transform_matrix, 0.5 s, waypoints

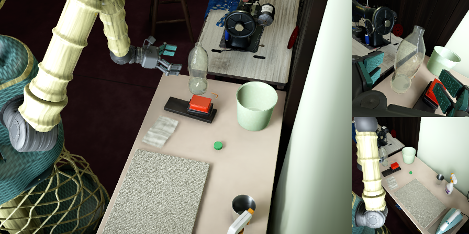R 692 -102 192, 86 -37 -34, -39 -92 0, 108. Camera 22 -1206 1351, 33 56 -76, 84 -54 -4
matrix: 0.314 -0.393 0.864 0.692 -0.131 -0.920 -0.370 -0.102 0.940 0.003 -0.341 0.192; gripper: 0.108

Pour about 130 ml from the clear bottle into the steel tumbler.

matrix: 0.316 -0.392 0.864 0.715 -0.131 -0.920 -0.370 -0.109 0.940 0.004 -0.342 0.183
